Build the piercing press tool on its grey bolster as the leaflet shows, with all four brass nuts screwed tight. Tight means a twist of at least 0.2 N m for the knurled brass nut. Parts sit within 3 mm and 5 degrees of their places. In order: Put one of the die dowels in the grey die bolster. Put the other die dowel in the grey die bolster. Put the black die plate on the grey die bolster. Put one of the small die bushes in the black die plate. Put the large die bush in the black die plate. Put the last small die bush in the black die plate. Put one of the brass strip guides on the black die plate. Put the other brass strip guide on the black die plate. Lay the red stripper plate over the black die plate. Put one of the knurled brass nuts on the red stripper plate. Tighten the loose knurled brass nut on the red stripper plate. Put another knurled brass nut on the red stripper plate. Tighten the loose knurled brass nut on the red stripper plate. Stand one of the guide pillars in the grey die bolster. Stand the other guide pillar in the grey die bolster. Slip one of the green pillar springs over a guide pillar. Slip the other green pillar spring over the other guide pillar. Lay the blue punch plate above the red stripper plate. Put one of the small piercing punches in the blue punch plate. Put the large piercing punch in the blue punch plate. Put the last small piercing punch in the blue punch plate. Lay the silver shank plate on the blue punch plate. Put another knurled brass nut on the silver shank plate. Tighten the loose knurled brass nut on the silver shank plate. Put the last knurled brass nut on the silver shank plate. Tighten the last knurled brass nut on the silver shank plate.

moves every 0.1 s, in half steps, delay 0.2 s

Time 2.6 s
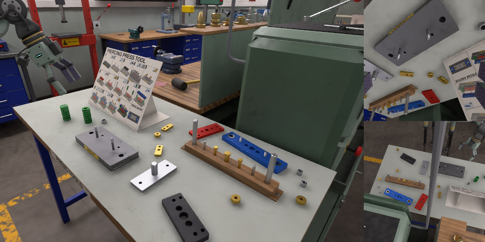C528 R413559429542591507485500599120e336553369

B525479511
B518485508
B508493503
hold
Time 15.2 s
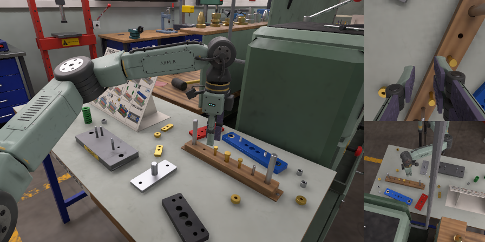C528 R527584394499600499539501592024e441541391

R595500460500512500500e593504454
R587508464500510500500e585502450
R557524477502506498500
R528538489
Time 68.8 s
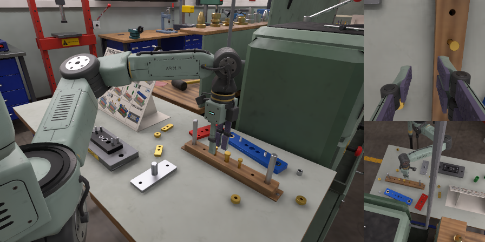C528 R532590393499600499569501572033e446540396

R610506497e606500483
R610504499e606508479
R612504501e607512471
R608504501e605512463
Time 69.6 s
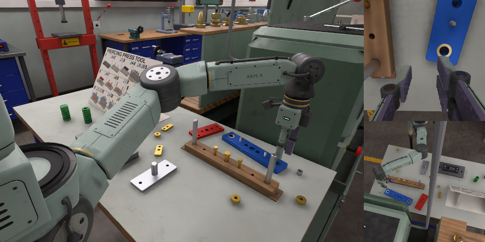C528 R580593391499600498569502572033e495546382

R536544503
R514530506
hold
hold
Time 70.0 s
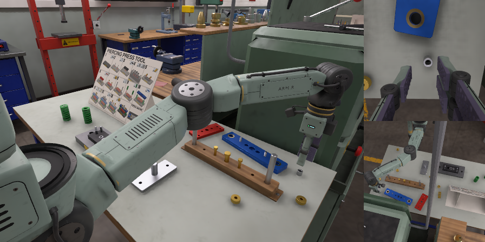C528 R593600391499600499569501572033e505551375

hold
hold
hold
R500518502
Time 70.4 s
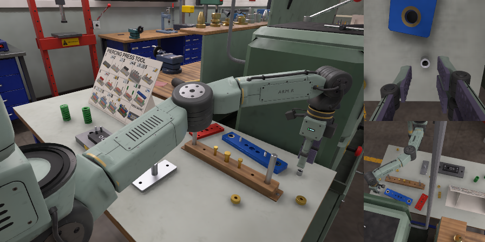C528 R593600391500600500569500572033e505550375

R500538502
R500544502
R500536500
R500520498
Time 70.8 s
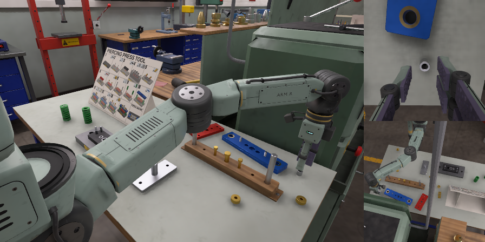C528 R593605392500600500569500572033e504554377

hold
R500500500
hold
hold
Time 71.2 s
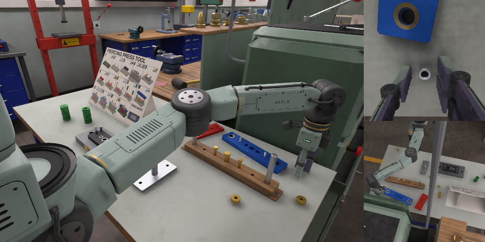C528 R593609392500600500569500572032e504555378

hold
R500500500502500500468
hold
R500500500500500500500
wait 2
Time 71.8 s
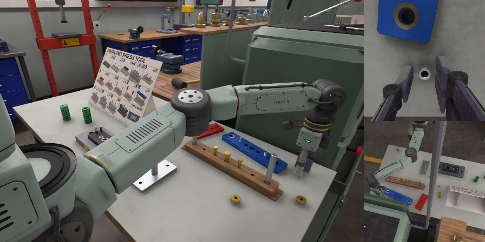C528 R593609392500600500569500572021e504555378

hold
hold
hold
R500484500
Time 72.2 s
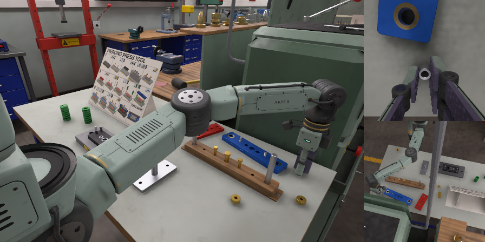C528 R593609392500600500569500572013e504555378

R500458500
R496430500e502462488
R490410500e500452486
R466418507e472456509
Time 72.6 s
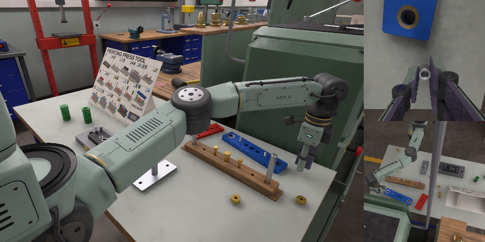C528 R593601392500600500569500572013e504551376

R432448512500498500500e431468544
R404478518500494500500e401476562
R396492520498494502500e393482557
R392498519496494502500e393486549
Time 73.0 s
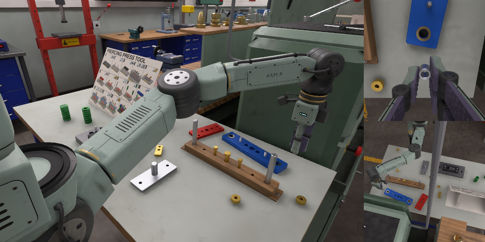C528 R580588394501600501568498573013e491543383

R394500519498494502500e393486539
R392500519498496502500
R394498519498496502500
R394500519498494502500e398494516
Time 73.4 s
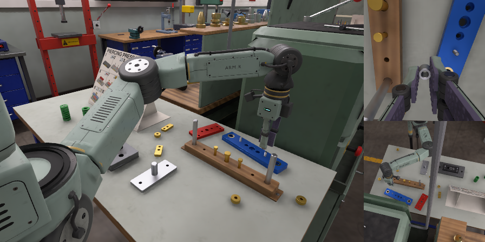C528 R557588398501600501565499576013e467540392

R396500518498494502500e400494508
R394500519498496502500e400498504
R394500519498496502500e400500498
R396498518498494502500e402500492
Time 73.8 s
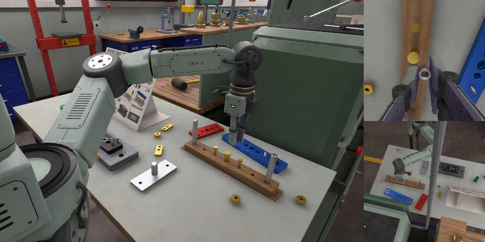C528 R534587402501600501562499578013e444539395

R396498518498494500500e404502486
R392500519500494500500e400506480
R392500519500496502500e403508474
R396498518498496502500e409508470
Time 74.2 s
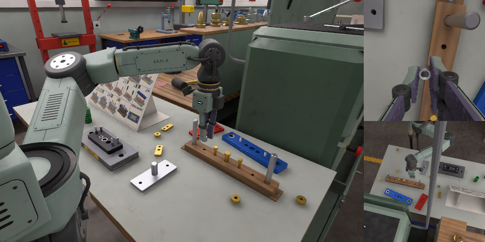C528 R511587406501600501559499581013e422539392

R396498518498494502500e413510466
R394498519500494502500e415512462
R398500518500496500500e421514460
R396500518498496500500e423516456
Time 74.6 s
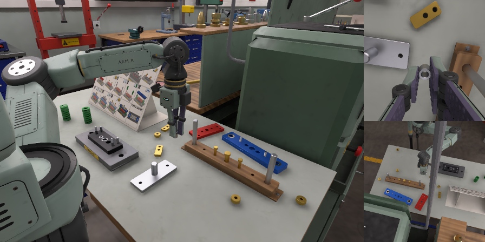C528 R488586410500600501556499583013e403541384

R396498518498494502500e431516454
R398498516500494502500e437514451
R398498518500494502500e441516451
R396498518e445496441
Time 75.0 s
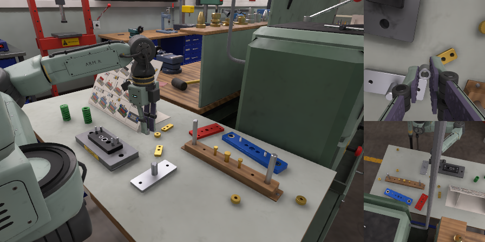C528 R465586414501600500553500585013e387545374

R396500518500496500500e450480433
R402510516500494502500e455496441
R416532514e463520459
R442550511500498502500e471530473
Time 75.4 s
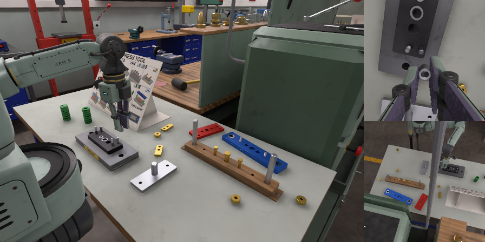C528 R443586417501600500549500587013e375545361

R474554507e482532488
R494540502e490522496
R500520500e496508498
Re498500498
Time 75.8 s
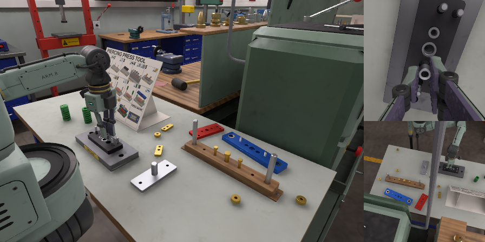C528 R435597419500600500549500587013e371551358

hold
hold
R500504500498500498500
R500508500496500496500
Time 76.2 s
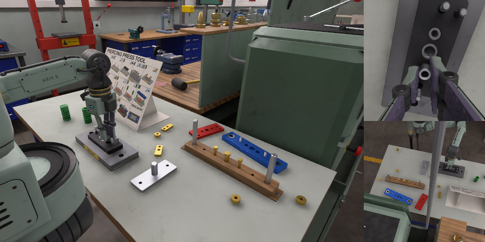C528 R435597419500600500549500587013e371551357

R500510500
R502510500
R502506500
hold
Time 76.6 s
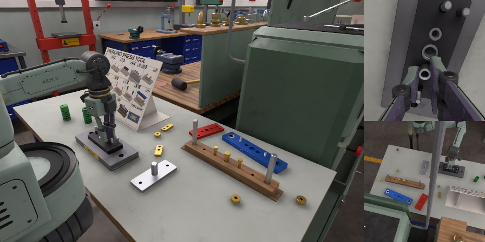C528 R435599419501600498549501587013e371552358

R500506500
hold
R500506500500494500500
R500506500498462500500e500490496
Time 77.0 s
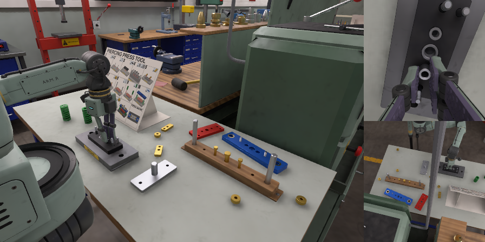C528 R435599419501600498549501587013e371552358

R500506500498426500500
R500506500498408502500e504476494
R500506500498420502500
R500506500498484500500e500494498
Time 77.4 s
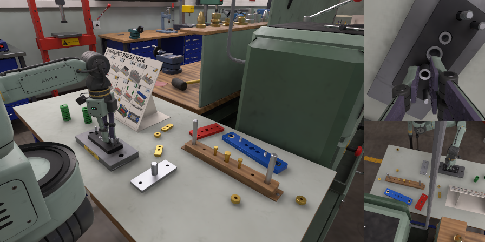C528 R435599419501600499506501600013e371549357

R500502500500554498500
R500500500502584498500e496526506
R500500500502584498500
R500500500500552500500
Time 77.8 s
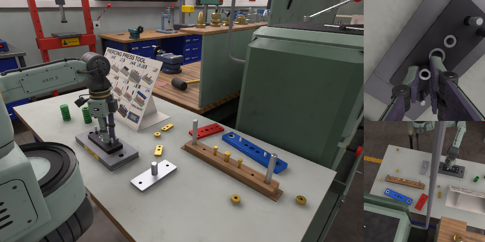C528 R435600419502600498527501596013e371551357

R500500500500520500500
hold
hold
R500504500
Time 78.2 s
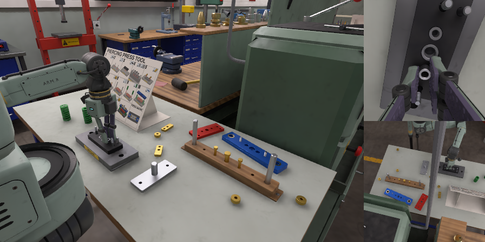C528 R435600419502600498549501587013e371554358

R500510500e500496498
R500508500
hold
hold
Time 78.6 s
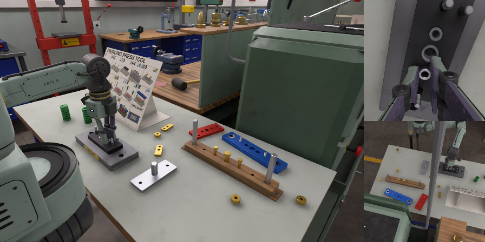C528 R435601419502600498549501587013e371553358

R500502500500500500510
hold
hold
hold
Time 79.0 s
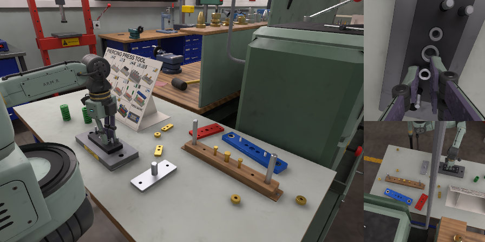C528 R435601419501600498549501587017e370553358

R500502502
hold
hold
R500472500500500500519
R504442500500502500500
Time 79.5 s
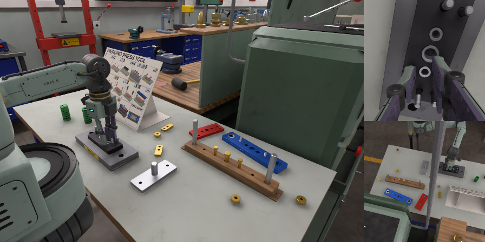C528 R435601419501600498549501587022e370553358

R524432499500514500500
R548444501500528500500e529470529
R566476502502544500500e535484541
R578504502502558500500e539504551
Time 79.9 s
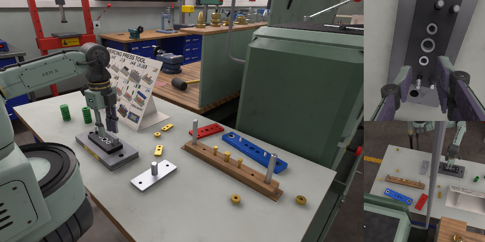C528 R439589419502600498555501584040e374547361

R584516502502566500500e541516555
R584518502502568500500e545500549
R580518500502564500500e549482541
R582518500502566500500e551492543
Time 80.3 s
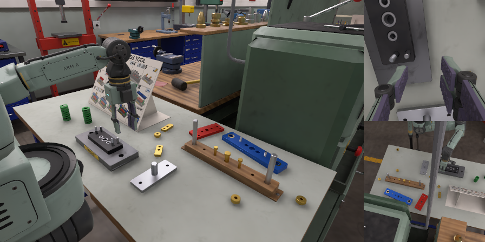C528 R456590420501600499586500552042e384548372

R582522502502566500500e551512547
R574530502500560498500e547524545
R548540501500536498500
R526544499
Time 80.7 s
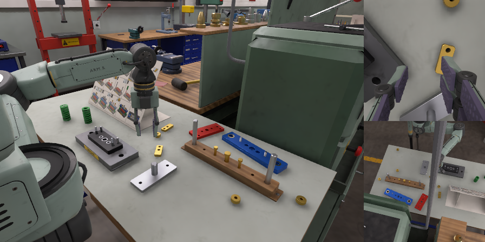C528 R474594420500600500600500505042e395549382

R510530500502502500500
hold
hold
hold
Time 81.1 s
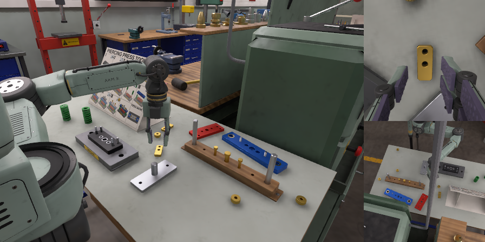C528 R479602420500600500600500493042e397552384

R500520500
R502540498e498516502
R502544498e494518500
R500538498e496516500
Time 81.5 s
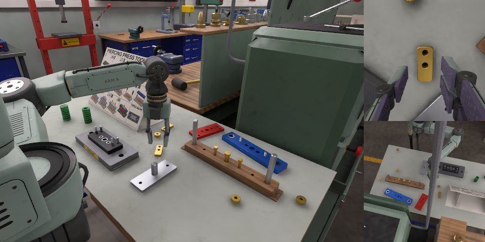C528 R479605420500600500600500494042e396554385

R498522500
R500506500
R500500500
hold
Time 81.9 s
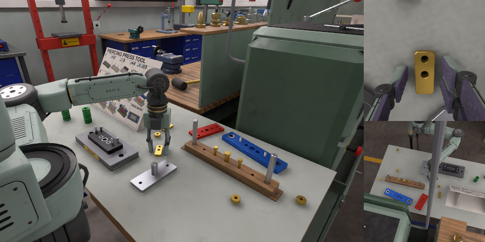C528 R479611420500600500600500494042e396557385

R500500500500500500460
R500500500500500500460
R500500500500500500460
hold
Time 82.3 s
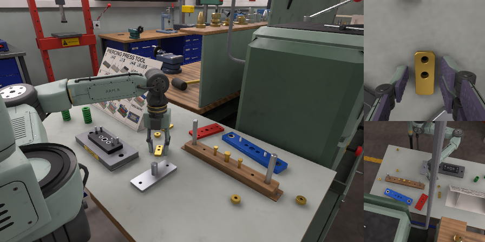C528 R479611419500600500600500494035e396557385

hold
hold
R500496500
R494476500500502500500
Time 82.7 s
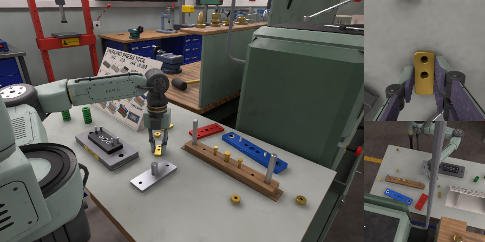C528 R479611420500600500600500494024e396557385

R484456498500508500500
R458448493500522500500
R434450490500536500500e453486461
R422452488498544500500e447490455
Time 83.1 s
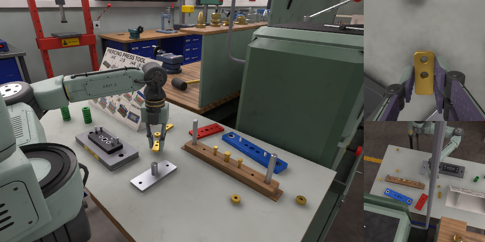C528 R475603419500600501599500485024e393555382

R420452488498546500500e449476447
R420456488500546500500e451464439
R420456488500546502500e455482445
R420460488500544502500e459504453
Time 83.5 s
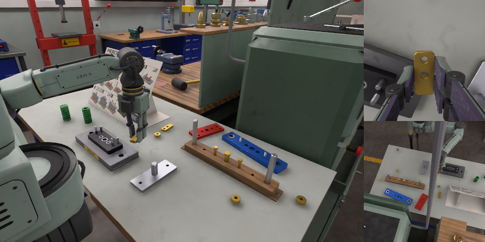C528 R457593416501600500588500453024e381550370

R424472488498540500500e463512457
R448500491498524500500
R474524497
R492524500500502502500
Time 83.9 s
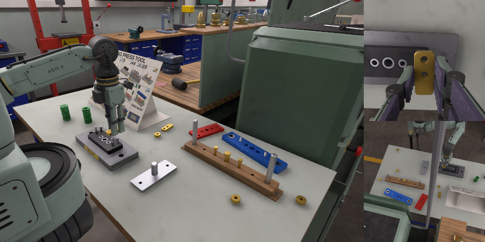C528 R442588414501600500572499431024e373552361

R498510500
hold
hold
R500508500
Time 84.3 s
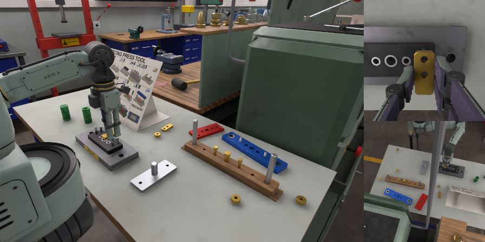C528 R441591414500600500572500430024e372554360

R500518500
R500520500
R500514500
R500512500
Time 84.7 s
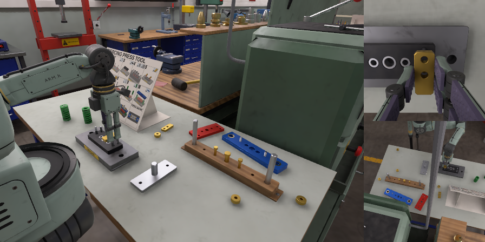C528 R441594414500600500572500430024e371556360

R500510500e500498498
R500508500
hold
hold
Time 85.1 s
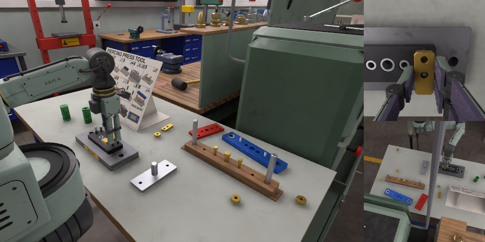C528 R441595414501600501572500430024e371556360

hold
R500500500
R500498500
R500496498
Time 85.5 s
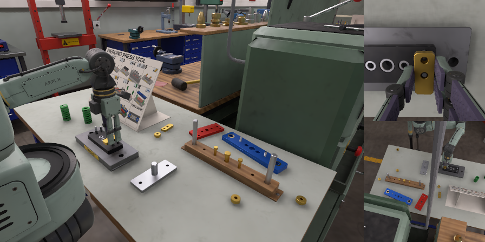C528 R441596414501600501572500430024e371556360

hold
R500500498
R500504498
R500504498
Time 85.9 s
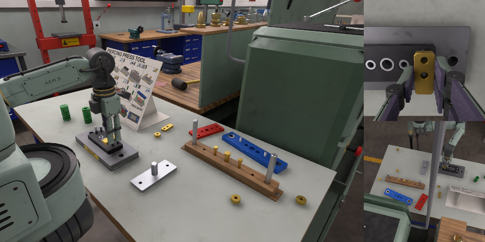C528 R441595413500600500572500430024e371556360

R500504498
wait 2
R500500498
R500498498
hold
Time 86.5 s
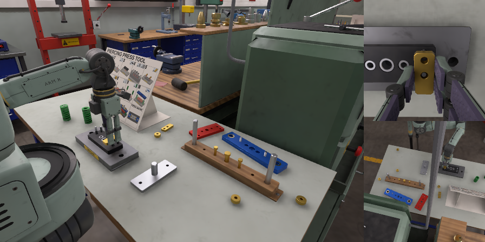C528 R441596413501600501572500430024e371556360

R498498498
R498500498
hold
R498502498
R498504498
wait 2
R498500498
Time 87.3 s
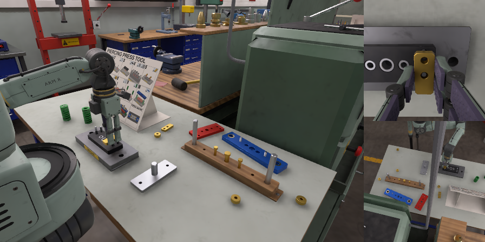C528 R441596413501600501572500430024e371557359

R498498498
hold
R496498498
hold
R496500498
R496502498
R496504498
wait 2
R496500498498498502500
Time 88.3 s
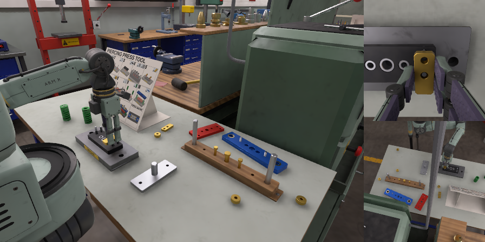C528 R441596414501600501572500430024e371557359

R498498498
hold
R500498496
hold
R500502498
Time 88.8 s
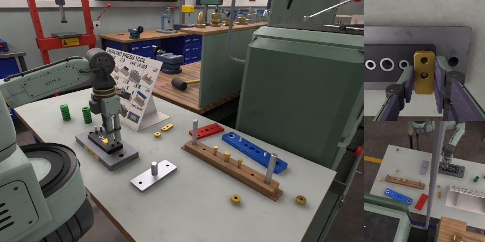C528 R441596414500600500572500431024e371557360

R498504498
hold
hold
R500500498
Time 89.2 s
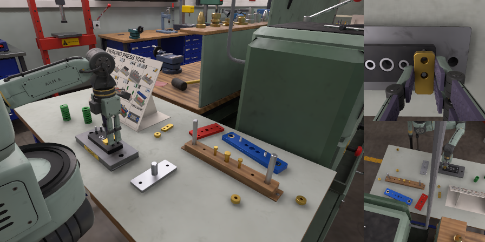C528 R441596413500600501572500431024e371557360

R500498498
hold
R502498498
hold
R500502498
R500504498e498496496
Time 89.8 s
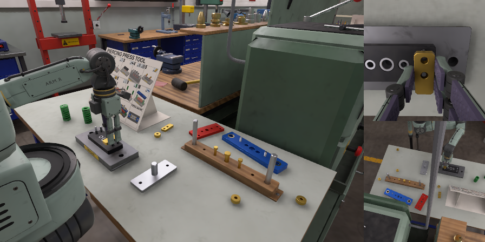C528 R441595413500600500572500431024e371556360

hold
hold
R500500498
R500498498
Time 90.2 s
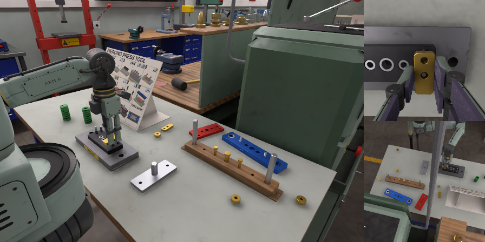C528 R441596413500600501572500431024e371556360

R500498496
hold
R498500496
hold
R500502496
R500504496
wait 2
R500500496
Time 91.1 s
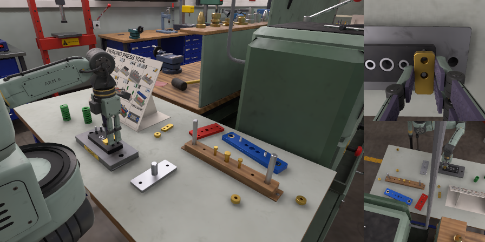C528 R441596413500600501572500431024e371556359

R498498496
hold
R498498494
hold
R498500494
R496502494
R496504494
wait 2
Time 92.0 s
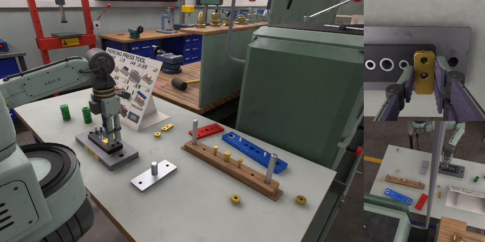C528 R441596413501600501572500431024e371556359

R498500494
R498498494
hold
R500498494
hold
R500500496
R500502496
